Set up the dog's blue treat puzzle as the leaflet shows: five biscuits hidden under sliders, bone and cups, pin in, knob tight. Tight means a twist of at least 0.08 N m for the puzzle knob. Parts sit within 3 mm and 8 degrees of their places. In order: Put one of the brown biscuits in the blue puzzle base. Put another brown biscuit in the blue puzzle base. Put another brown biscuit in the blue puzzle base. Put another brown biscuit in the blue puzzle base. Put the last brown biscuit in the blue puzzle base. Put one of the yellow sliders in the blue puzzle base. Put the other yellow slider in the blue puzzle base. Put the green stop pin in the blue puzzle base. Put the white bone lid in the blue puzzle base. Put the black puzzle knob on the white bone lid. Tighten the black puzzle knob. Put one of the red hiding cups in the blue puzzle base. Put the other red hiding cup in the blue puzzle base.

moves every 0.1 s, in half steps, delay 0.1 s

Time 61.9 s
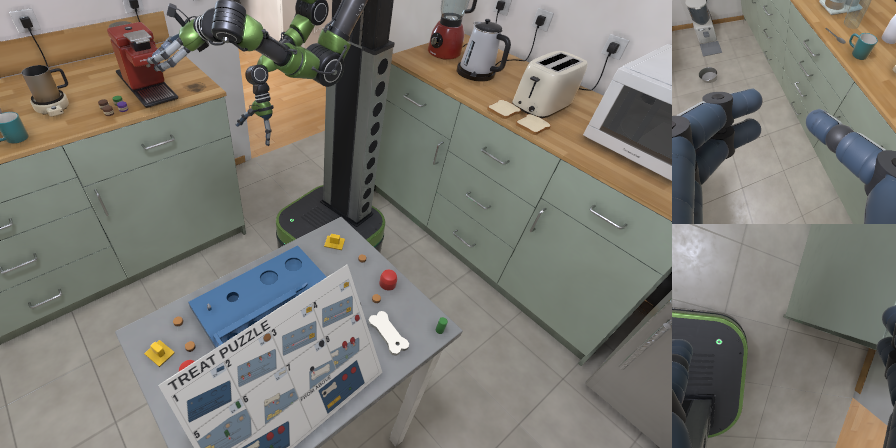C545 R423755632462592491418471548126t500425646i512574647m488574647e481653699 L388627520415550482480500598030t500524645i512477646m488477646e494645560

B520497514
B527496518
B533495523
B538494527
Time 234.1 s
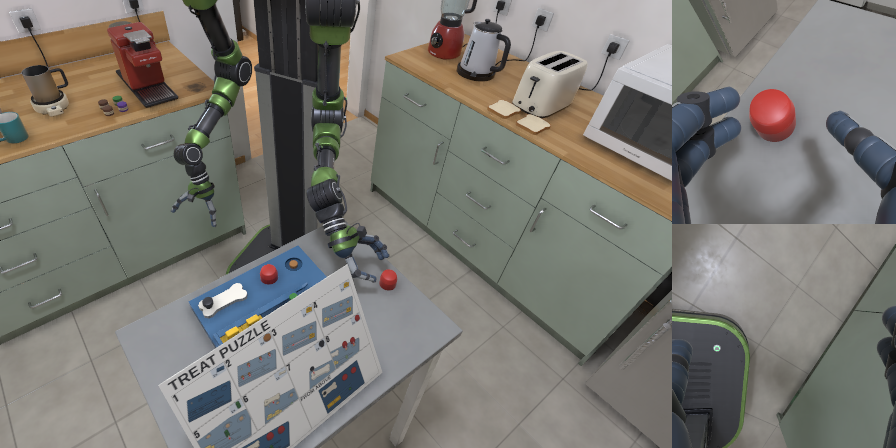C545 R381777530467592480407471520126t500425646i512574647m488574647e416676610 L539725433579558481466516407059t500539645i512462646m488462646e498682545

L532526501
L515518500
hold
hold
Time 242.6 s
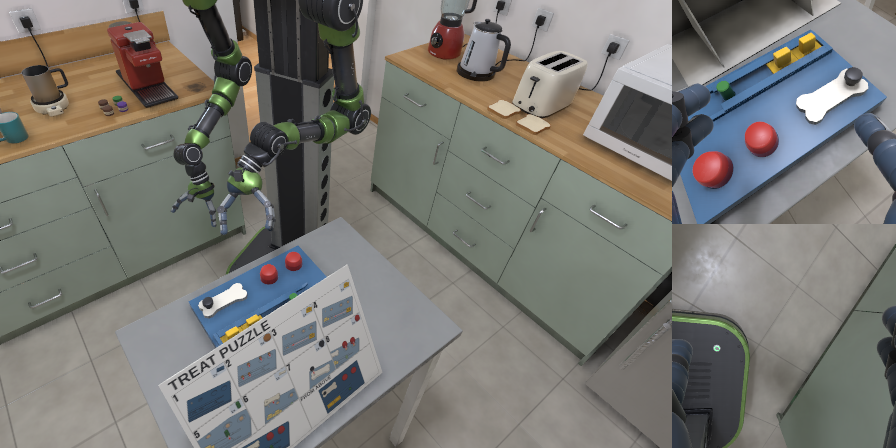C545 R381777530467592480407471520126t500425646i512574647m488574647e416676610 L450697440510557419401516499100t500559645i512442647m488442647e517680549

hold
hold
hold
hold
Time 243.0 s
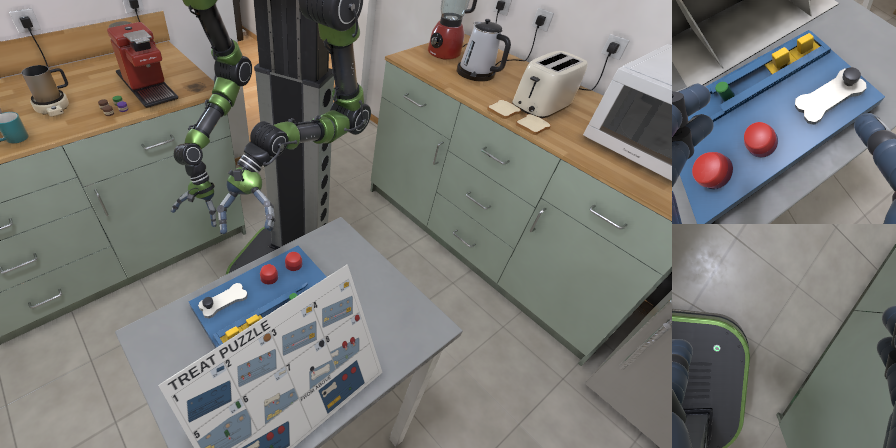C545 R381777530467592480407471520126t500425646i512574647m488574647e416676610 L450697440510557419401516499100t500559645i512442647m488442647e517680549

hold
hold
hold
hold
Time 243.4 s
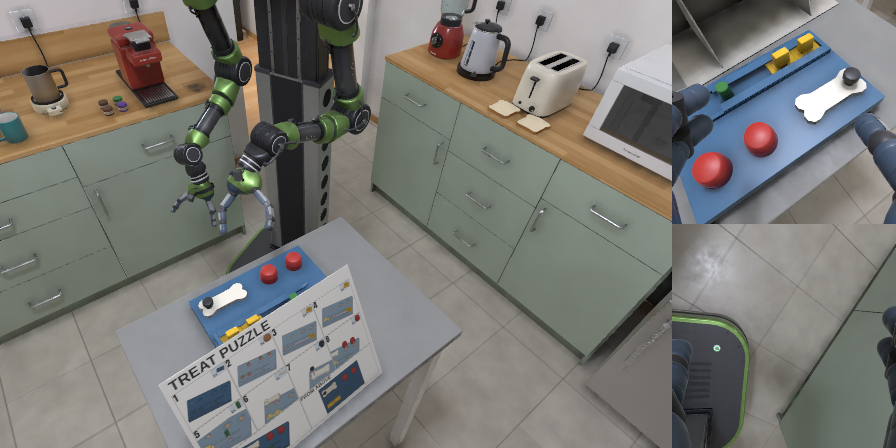C545 R381777530467592480407471520126t500425646i512574647m488574647e416676610 L450697440510557419401516499100t500559645i512442647m488442647e517680549

done
